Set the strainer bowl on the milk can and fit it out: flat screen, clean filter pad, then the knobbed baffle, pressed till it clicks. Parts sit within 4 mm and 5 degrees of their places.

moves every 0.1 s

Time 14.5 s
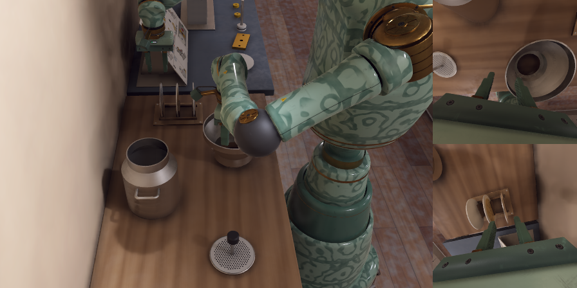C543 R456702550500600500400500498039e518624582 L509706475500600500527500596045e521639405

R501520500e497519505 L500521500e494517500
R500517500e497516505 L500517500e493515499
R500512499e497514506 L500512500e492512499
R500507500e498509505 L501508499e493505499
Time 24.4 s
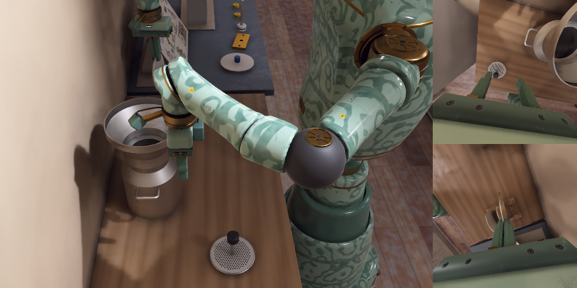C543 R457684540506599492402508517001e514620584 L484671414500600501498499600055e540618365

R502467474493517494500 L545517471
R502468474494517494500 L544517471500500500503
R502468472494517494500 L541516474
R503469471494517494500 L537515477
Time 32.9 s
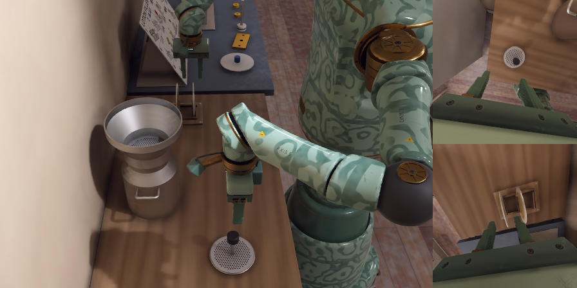C543 R483707551500600500400500498040e528625602 L512683395500600500498500600065e569620351

R501501502500499500500
hold
hold
hold
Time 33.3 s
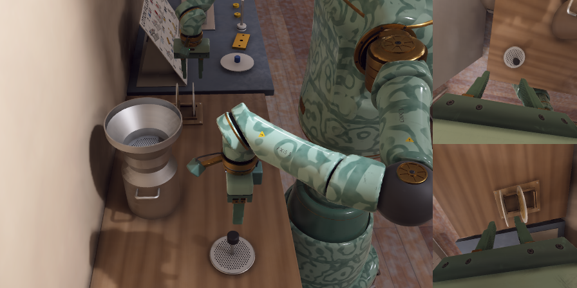C543 R483708552500600500400500496040e528625603 L512683395500600500498500600065e569620351

hold
R500507500
R500516499
R501522499
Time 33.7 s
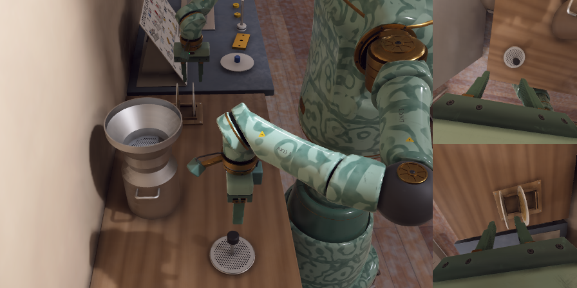C543 R483712551500600500400500496040e528627602 L512683395500600500498500600065e569620351

R501523499
R501520499
R500515499
R500507499
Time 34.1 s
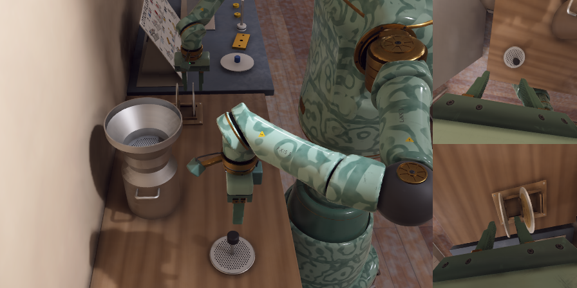C543 R483719551500600500400500496040e527632600 L512683395500600500498500600065e569620351

hold
R501500500
R500500500500500500460
hold
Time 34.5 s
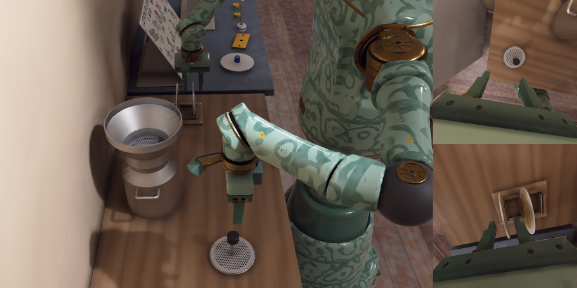C543 R483720551500600500400500496023e527632600 L512683395500600500498500600065e569620351

R500499500
hold
hold
hold
R501488500
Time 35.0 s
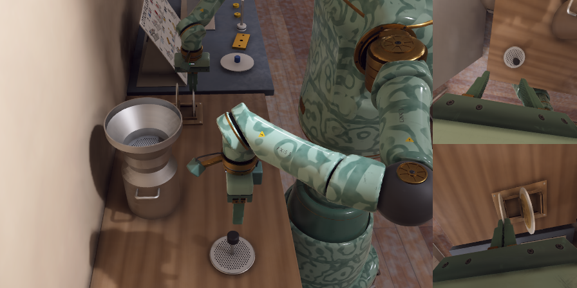C543 R483720551500600500400500496002e527632600 L512683395500600500498500600065e569620351

R500474499
R499460496
R497452490500501499500
R495449483498505498500
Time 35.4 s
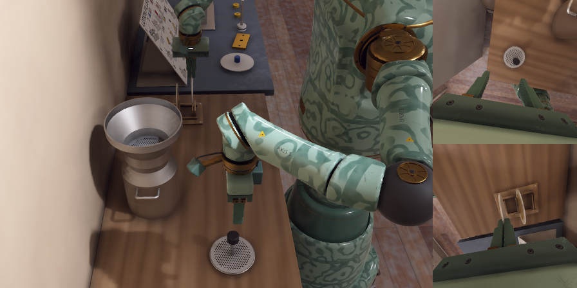C543 R483702548500600500400500498002e527625602 L512683395500600500498500600065e569620351

R493451477496510496500
R493457475495514495500
R493461474494516494500
R493465474494517494500
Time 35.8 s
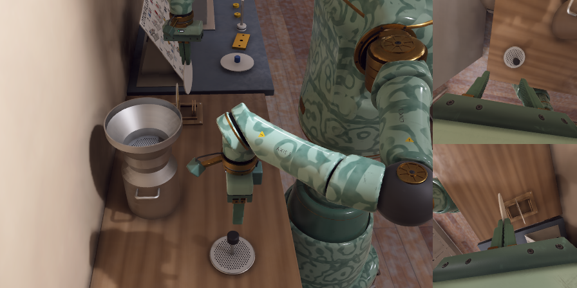C543 R479685538506599492402508518002e523618598 L512683395500600500498500600065e569620351

R493467474494517494500
R493469474494517494500
R492469473493517494500
R492470472493517494500
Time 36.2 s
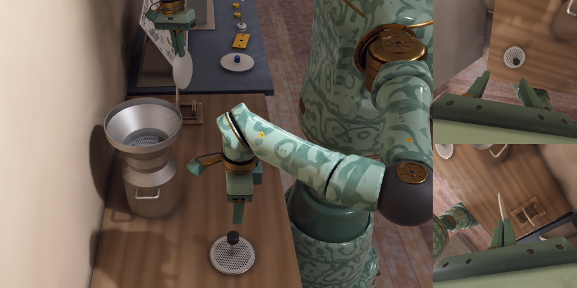C543 R476672527512597480411519540002e519615592 L512683395500600500498500600065e569620351

R492470471494517494500
R491471470494517494500
R491472469494517494500
R491474468493517494500
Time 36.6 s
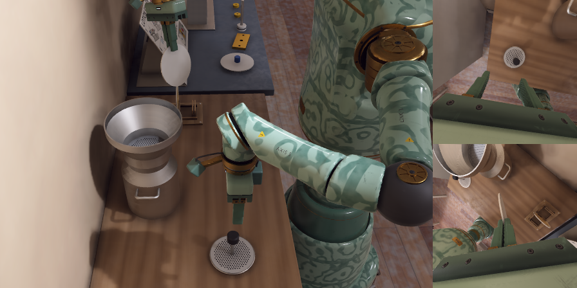C543 R473661516514595471423529557002e515613585 L512683395500600500498500600065e569620351

R490476467493518495500
R490478466494518494500
R490480464494517494500
R490484462494517495500
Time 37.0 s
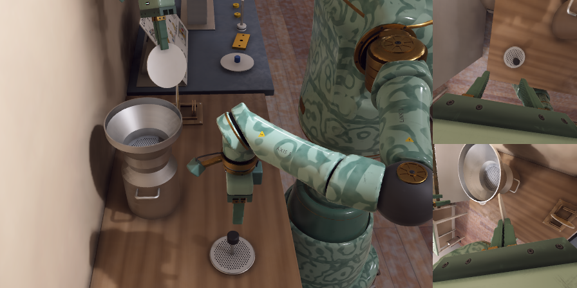C543 R468651499513590458445542572002e511612576 L512683395500600500498500600065e569620351

R489489461493517495500
R489494461493517494500
R490499461493517494500
R491507462494518495500
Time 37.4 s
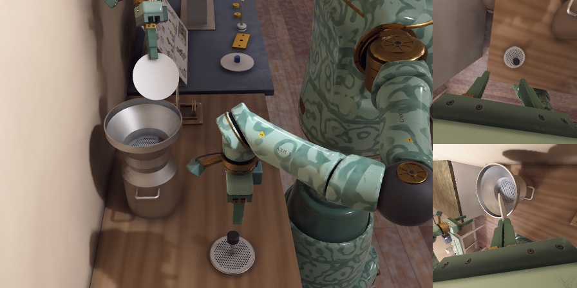C543 R463649483508584447469553579002e508615566 L512683395500600500498500600065e569620351

R492514464494518495500
R493521467494517494500
R493527471494517494500
R495533474494515496500
